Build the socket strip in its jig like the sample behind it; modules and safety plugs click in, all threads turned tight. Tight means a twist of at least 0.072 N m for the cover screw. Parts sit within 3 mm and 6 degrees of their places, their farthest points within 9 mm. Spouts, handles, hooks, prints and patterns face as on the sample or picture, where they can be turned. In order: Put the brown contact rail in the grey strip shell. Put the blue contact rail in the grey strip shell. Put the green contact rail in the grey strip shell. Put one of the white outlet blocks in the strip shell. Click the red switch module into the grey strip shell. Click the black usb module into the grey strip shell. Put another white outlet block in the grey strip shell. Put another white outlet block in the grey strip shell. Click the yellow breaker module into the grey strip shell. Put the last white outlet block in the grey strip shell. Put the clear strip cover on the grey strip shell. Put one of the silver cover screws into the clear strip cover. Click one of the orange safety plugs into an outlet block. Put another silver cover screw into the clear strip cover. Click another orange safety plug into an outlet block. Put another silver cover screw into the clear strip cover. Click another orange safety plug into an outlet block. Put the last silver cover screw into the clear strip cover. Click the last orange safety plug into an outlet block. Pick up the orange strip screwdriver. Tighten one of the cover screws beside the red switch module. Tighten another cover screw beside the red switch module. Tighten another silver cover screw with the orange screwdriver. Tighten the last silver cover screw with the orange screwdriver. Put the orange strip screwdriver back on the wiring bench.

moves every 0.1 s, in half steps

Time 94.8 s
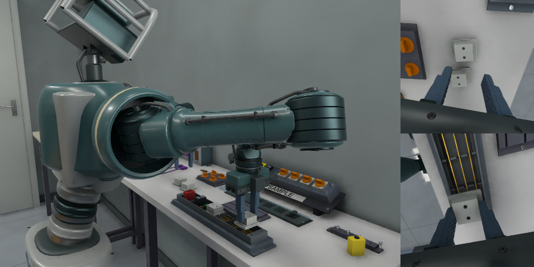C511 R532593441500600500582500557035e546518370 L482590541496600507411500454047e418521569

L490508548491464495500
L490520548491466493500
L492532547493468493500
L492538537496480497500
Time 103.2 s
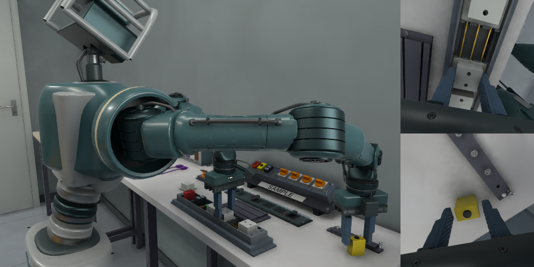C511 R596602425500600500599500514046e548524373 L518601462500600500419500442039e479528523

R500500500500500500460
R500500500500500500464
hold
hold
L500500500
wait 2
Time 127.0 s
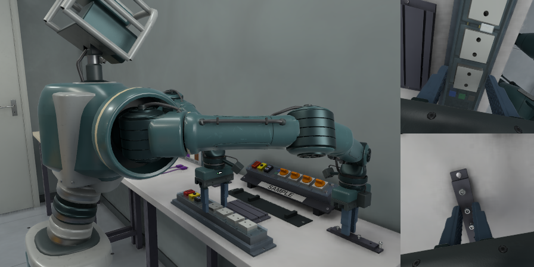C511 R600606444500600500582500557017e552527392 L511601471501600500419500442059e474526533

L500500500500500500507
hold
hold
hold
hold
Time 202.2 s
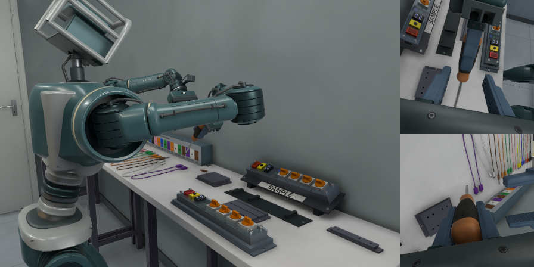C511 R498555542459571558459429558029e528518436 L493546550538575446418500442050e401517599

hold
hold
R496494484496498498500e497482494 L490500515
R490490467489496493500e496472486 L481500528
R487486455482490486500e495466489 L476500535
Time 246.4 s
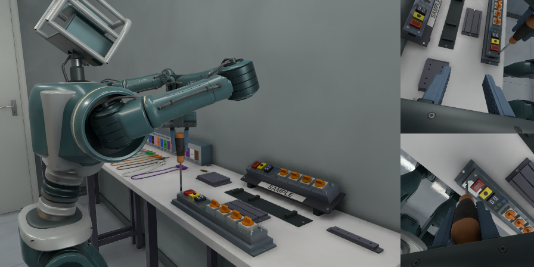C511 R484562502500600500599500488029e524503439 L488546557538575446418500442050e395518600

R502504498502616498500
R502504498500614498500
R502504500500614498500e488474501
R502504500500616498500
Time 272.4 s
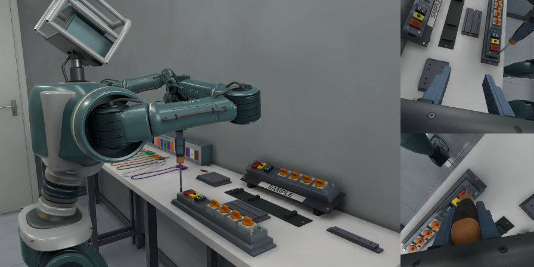C511 R484563502500600500508500600029e527518442 L488546557538575446418500442050e395518600

R502506500502618500500
R502506500502618500500
R504506500502618500500
R504506500500618500500e497480494
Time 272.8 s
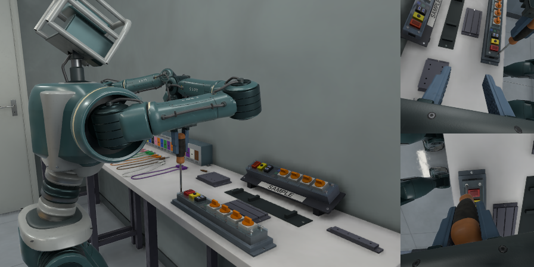C511 R484563502500600500579500561029e527515441 L488546557538575446418500442050e395518600

R502506500500618498500
R502506500500618498500
R502506498502618498500
R502506498502618498500
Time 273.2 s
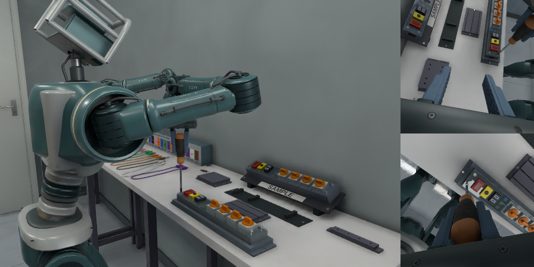C511 R484563502500600501598500482029e526511440 L488546557538575446418500442050e395518600

R502506500500618498500e494476499
R502506500500618498500
R502506500500618498500
R502506498500618498500
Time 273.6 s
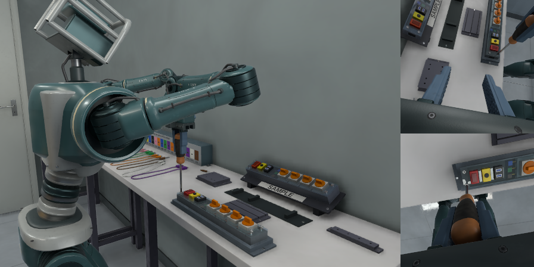C511 R484563502500600500552500415029e525507439 L488546557538575446418500442050e395518600

R502506498500618498500
R500504498500608498500e492474499
R502494500498560498500
R502482500498502498500
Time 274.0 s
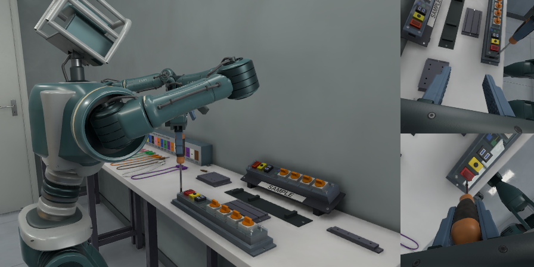C511 R484563502500600500499500400029e524503439 L488546557538575446418500442050e395518600

R502482500498444498500
R500492500500406500500
R502500500500390500500
R502500500500386500500
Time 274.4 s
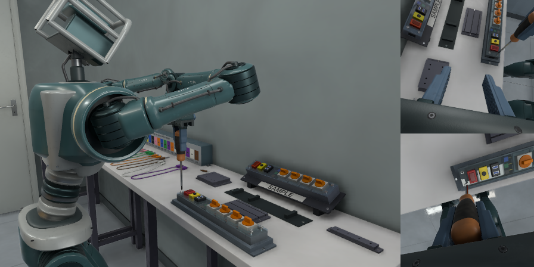C511 R484561502501600500561499421029e525506439 L488546557538575446418500442050e395518600

R502498502500386500500e504516502
R500500502500386500500
R500500502500386500500
R500500502500384500500
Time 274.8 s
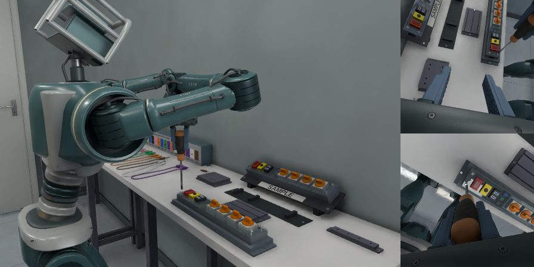C511 R484561502501600501600499492029e526510440 L488546557538575446418500442050e395518600

R500500502498384500500
R500500502498384500500
R500500502500386500500e502516504
R500500500500386500500
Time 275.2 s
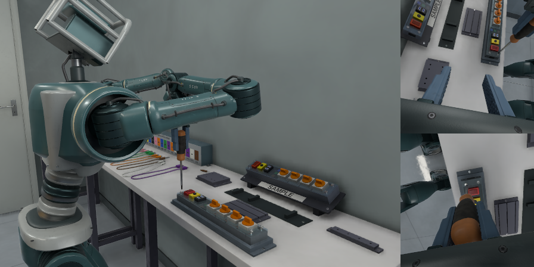C511 R485561502500600501573499569029e527515441 L488546557538575446418500442050e395518600

R498500500500386500500
R498500502498384500500
R498500502498384500500
R498498500500384500500e500512504
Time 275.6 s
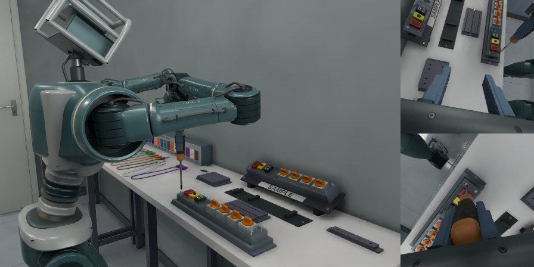C511 R484561503500600500497500600029e527519443 L488546557538575446418500442050e395518600

R498498498500386500500
R498500498500386500500
R498500500498384500500e500498502
R500500500498384500500e500488498
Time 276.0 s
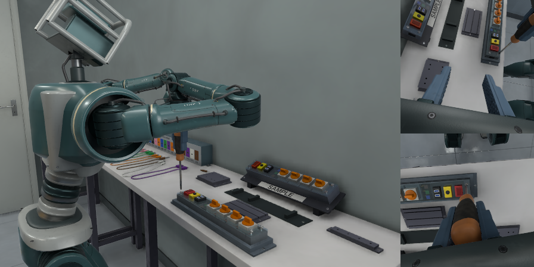C511 R484561502499600500424500564029e528521443 L488546557538575446418500442050e395518600

R500498500500386500500
R500502498500390500500
R500514498500416500500
R498522500500450500500
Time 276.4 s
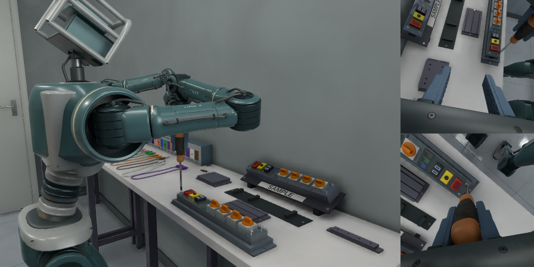C511 R484563502499600500400499502029e528523444 L488546557538575446418500442050e395518600

R498516500500478500500
R500506500500492500500
hold
hold
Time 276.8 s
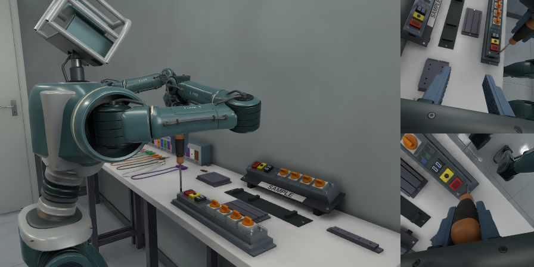C511 R484563502499600500400499495029e528524444 L488546557538575446418500442050e395518600

R500504500500548500500e500488496
R500504502500594500500
R500504502500614500500
R500504502500618500500
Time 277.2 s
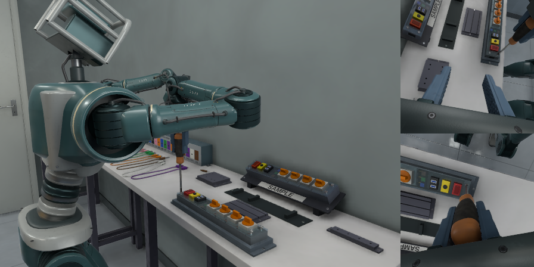C511 R484563502500600500416500555029e528522443 L488546557538575446418500442050e395518600

R502504502502618500500
R502506502502618500500e499482492
R502506502502618500500
R502506502502618500500
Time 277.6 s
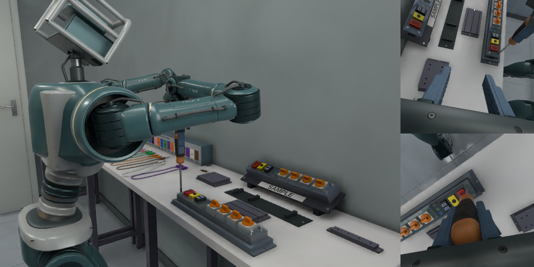C511 R484563503500600500485500599029e527518443 L488546557538575446418500442050e395518600

R502506500502618500500
R502506500502618500500
R502506500502618500500e499482490
R502506500502618500500
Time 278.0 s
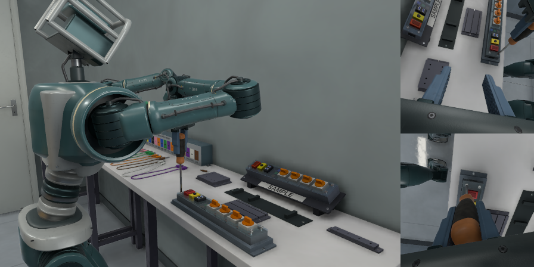C511 R484563502500600500563500578029e527515441 L488546557538575446418500442050e395518600

R502506500502618500500
R502506500502618498500
R502506500502618498500
R502506500502618498500e495478495
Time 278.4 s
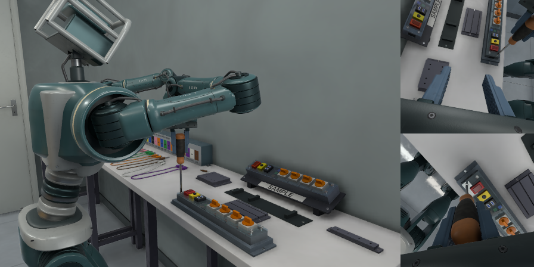C511 R484563502500600500600500505029e526511441 L488546557538575446418500442050e395518600

R502506500502618498500
R502506500502618498500
R502506500500618498500
R502506500500618498500e494476499
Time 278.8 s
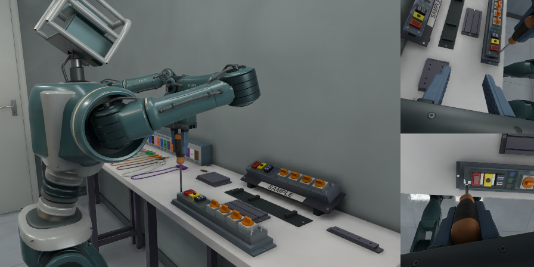C511 R484563502500600500571500429029e525507440 L488546557538575446418500442050e395518600

R502506498500618498500
R502506498500618498500
R502506498500618498500
R500506500500610498500e490474501
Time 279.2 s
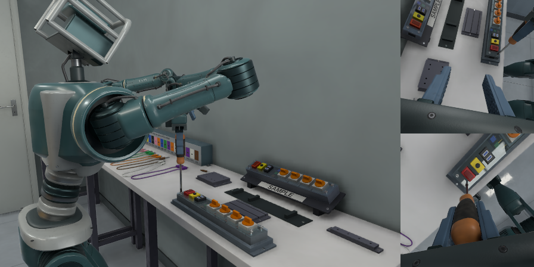C511 R484563502500600500497500400029e524503439 L488546557538575446418500442050e395518600

R502500500500464500500
R502500500
hold
hold
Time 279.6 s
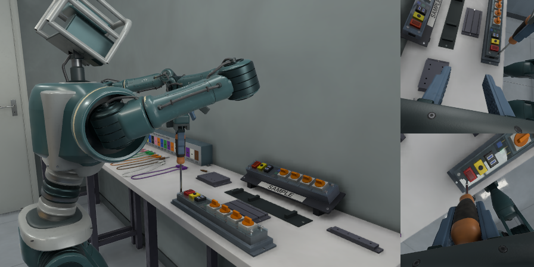C511 R484563502499600500522500402029e524503439 L488546557538575446418500442050e395518600

hold
R500502500500538500500
R502502498500570500500
R500504498500556500500
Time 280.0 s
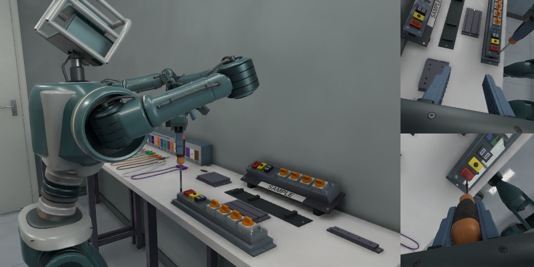C511 R484563502499600501493500400029e524502438 L488546557538575446418500442050e395518600

hold
hold
hold
R502502500498494498500
R502498500498488498500
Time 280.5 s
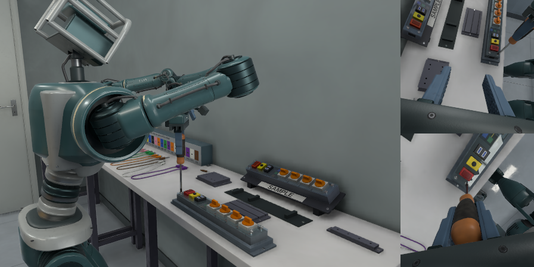C511 R484563502499600500490500400029e524502438 L488546557538575446418500442050e395518600

R502486500500490498500
R500470498500494498500
R500456500
R502450498500494500500
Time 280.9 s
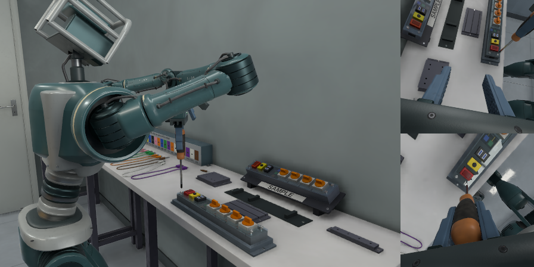C511 R484558502500600500495500400029e523500438 L488546557538575446418500442050e395518600

R516458480500490500500
R531470456500484500500
R544484432498480500500
R554494417498476500500
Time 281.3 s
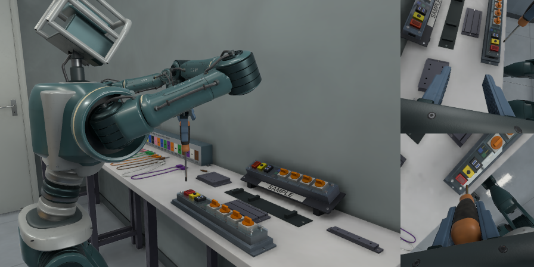C511 R490551493500600500506500400029e523500427 L488546557538575446418500442050e395518600

R558500412500474500500
R560500412500474500500
R560500412498476500500e477536396
R560500412498476498500e468534401
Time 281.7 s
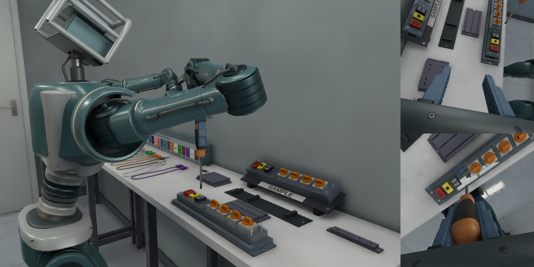C511 R503551475500600500524500403029e521509403 L488546557538575446418500442050e395518600

R560498414500474498500
R560498414500474498500
R560498412498474500500
R560500412498474500500
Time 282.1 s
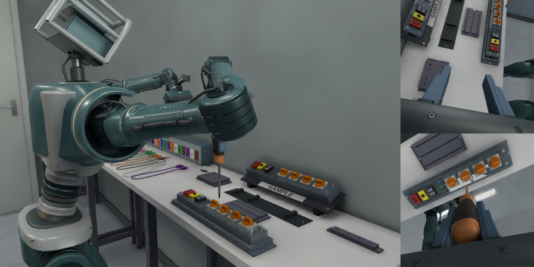C511 R516551456500600500542500409029e513517385 L488546557538575446418500442050e395518600

R560500412498474498500
R560500414500476498500
R557500419500480498500
R550504430500484500500
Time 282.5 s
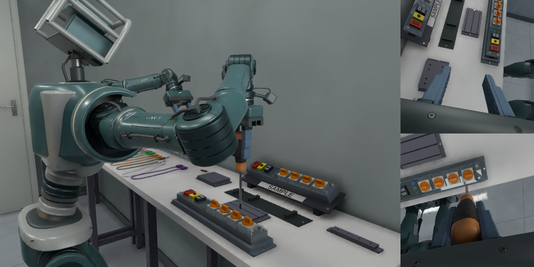C511 R528551438501600500557500418029e503525373 L488546557538575446418500442050e395518600

R533516456498488500500
R516524480498488498500
R503518496500458498500
R500506500500424500500
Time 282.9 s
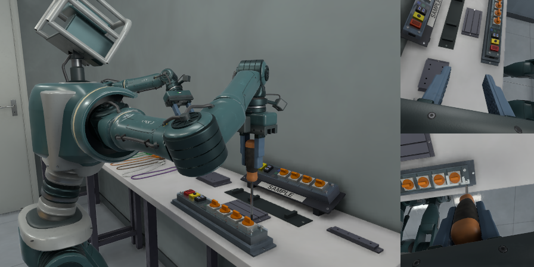C511 R532555432501600500570499428029e500527370 L488546557538575446418500442050e395518600

R500500502500404500500
R500500502500400500500
R500500502500400500500
R500498500500402500500
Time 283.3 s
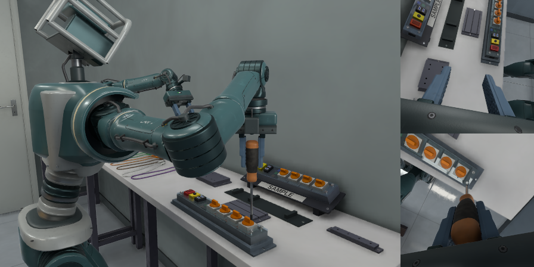C511 R532555432501600501600499491029e500527370 L488546557538575446418500442050e395518600

R500500500498402500500
R500500500498400500500
R500500500498400500500
R500500500500400502500
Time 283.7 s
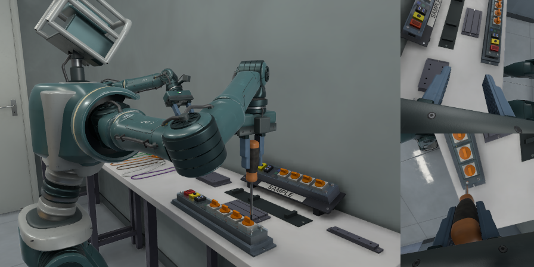C511 R532555432501600500581499559029e500527370 L488546557538575446418500442050e395518600

R500498500500400502500
R500498500500402500500
R498500500500402500500
R500500500500406500500
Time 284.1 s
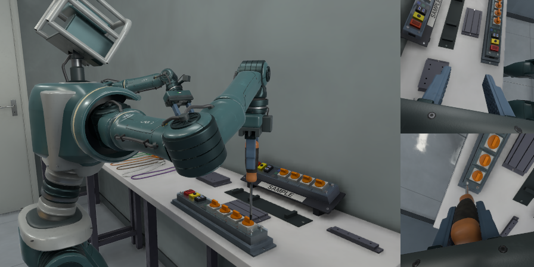C511 R532555432500600501522499598029e500527370 L488546557538575446418500442050e395518600

R500500500500440500500
hold
R500500500500496500500
hold
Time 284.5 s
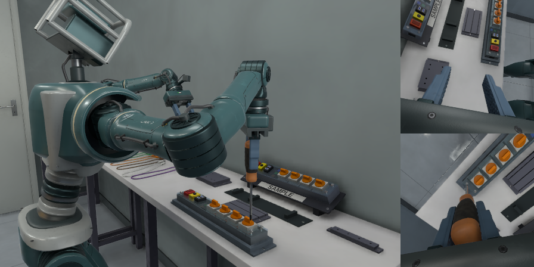C511 R532555432499600501495499600029e500527370 L488546557538575446418500442050e395518600

hold
R500508500500484500500
R500518502500468500500
R502522502500460500500
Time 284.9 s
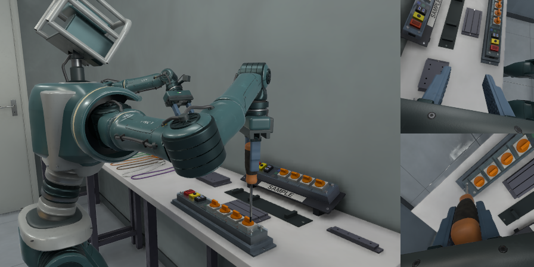C511 R532557432499600501484499599029e499527369 L488546557538575446418500442050e395518600

R504522502500460500500
R502514500500462500500
R500506500500468500500
R500510500500480498500
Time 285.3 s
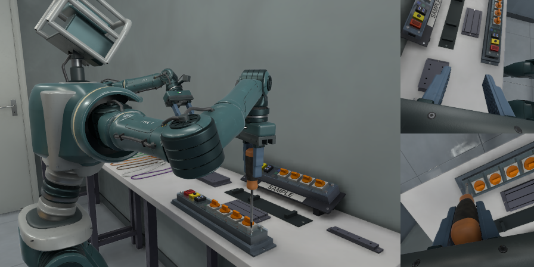C511 R533560432499600501458499591029e499527369 L488546557538575446418500442050e395518600

R500520500
R500518498
hold
R500504500
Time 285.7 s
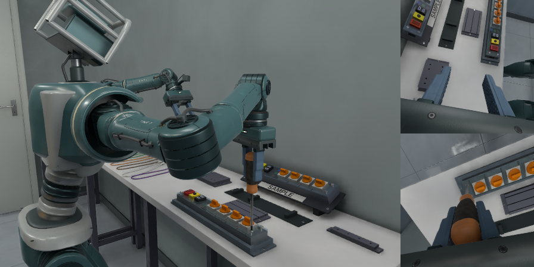C511 R533563432500600501455499589029e498528368 L488546557538575446418500442050e395518600

hold
R500504500498508500500
R500504500500546500500
R500504500500588500500
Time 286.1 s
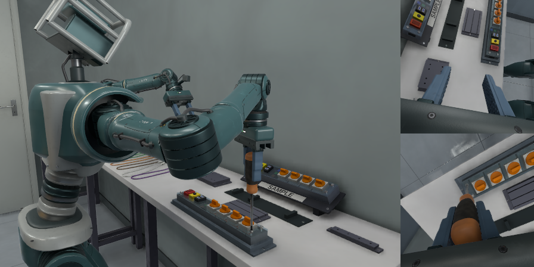C511 R533563432500600501475499597029e498528369 L488546557538575446418500442050e395518600

R502504500500612502500
R502504500500616502500
R500504500500616500500
R500504500500616500500
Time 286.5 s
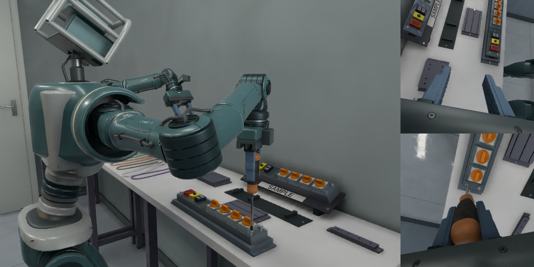C511 R533563432500600500554500584029e498528369 L488546557538575446418500442050e395518600

R500504500502618500500
R500504500502618500500
R500504500500616500500
R500504500500616500500
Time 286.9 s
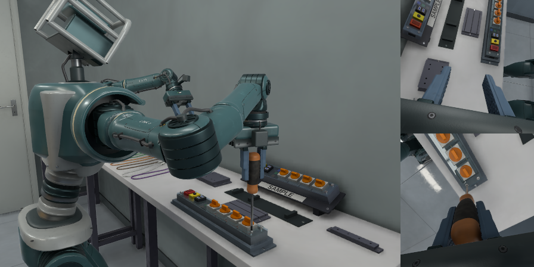C511 R533563432500600500599500516029e498527369 L488546557538575446418500442050e395518600

R502504500500618500500
R500504500500618498500
R500504500500616498500
R500504500500616498500
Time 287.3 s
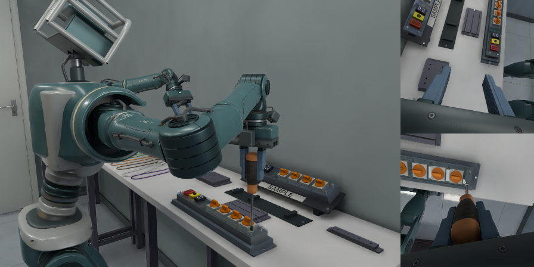C511 R533563432500600500578499438029e498527369 L488546557538575446418500442050e395518600

R502504498500618500500
R502504498500618498500
R500504500500616498500
R500504500500616498500
